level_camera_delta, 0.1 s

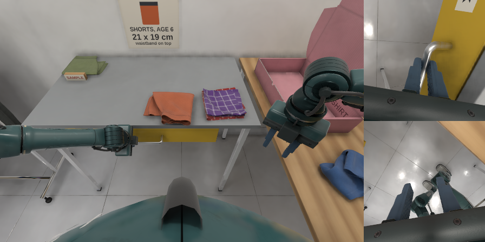R 247 386 254, 0 100 0, 76 0 -65, 40. L -209 606 421, 0 86 51, -1 -51 86, 12. Base. Head 0 48. Camera 1316, 0 74 67, 100 0 0

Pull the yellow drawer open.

R500500500 L501500492501500500497 B500500500
